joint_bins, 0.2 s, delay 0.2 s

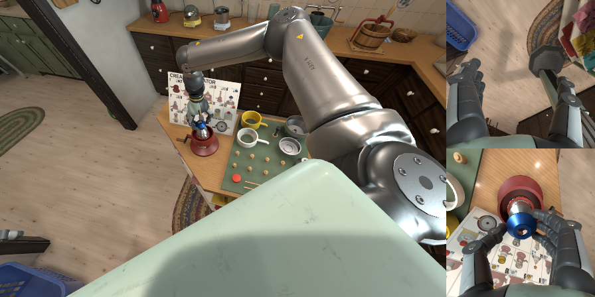R joints 101 24 -118 80 -68 15 65, 608 -177 187, 0 1 -100, 16 99 1, 50, tips 0 -32 145, 23 28 146, 0 35 147, -23 27 146. L joints 5 139 -14 131 -51 32 -137, 348 439 364, 0 0 -100, 0 -100 0, 126, tips 0 76 145, 23 -74 147, 0 -74 147, -23 -74 147. Torso joints 827. Base. Head -29 57. Camera 116 -32 739, 47 -26 -84, -48 -88 0

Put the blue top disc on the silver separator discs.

125 130 128 128 131 128 126 70 128 128 128 128 128 128 128 128 128 128 128 128 128 128 128 128 128 128 128 255 128 128 128 128 128 128 128 128 128 128 128 128 128 128 128 128 128 128
